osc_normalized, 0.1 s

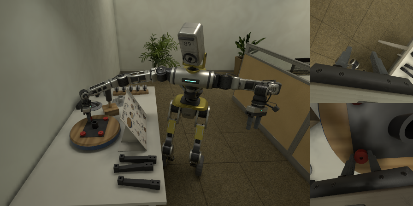R 361 -696 82, 0 -1 -100, 85 52 0, 33. L 320 390 254, 29 0 -96, 63 -75 19, 52. Base. Camera 1197 106 839, -82 -27 -51, -32 95 1

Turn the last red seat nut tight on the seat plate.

[0.000, 0.000, 0.000, 0.000, -0.001, -0.166, 0.50, 0.000, 0.000, 0.000, 0.000, 0.000, 0.000, 0.06, 0.000, 0.000, 0.000]
